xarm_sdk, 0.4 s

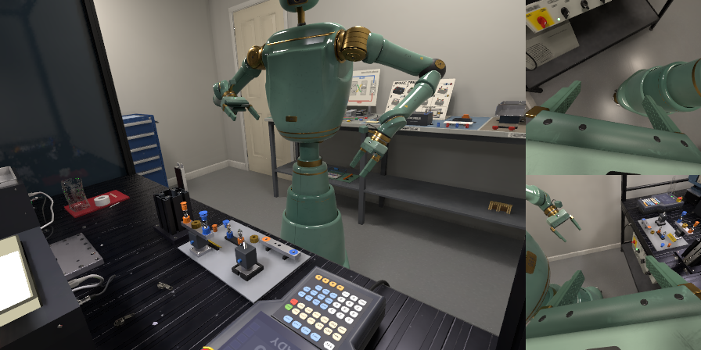R 321 -110 295, 23 82 -53, 97 -19 13, 110. L 184 321 87, 36 -44 -82, -77 -63 0, 110. Base. Camera 1184 705 450, -71 -62 -33, -63 77 -8
right.set_servo_cartesian([320.7, -109.6, 295.5, 166.4, -57.1, 90.5])
right.set_gripper_position(850)
left.set_servo_cartesian([183.6, 320.9, 86.8, -179.7, -34.8, -50.9])
left.set_gripper_position(850)
base.move(0.0, 0.0, 0.0)

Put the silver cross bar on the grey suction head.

right.set_servo_cartesian([320.7, -108.9, 295.5, 166.4, -57.0, 90.5])
left.set_servo_cartesian([183.2, 321.1, 86.6, -179.7, -34.8, -50.9])
base.move(33.0, 76.7, -10.9)
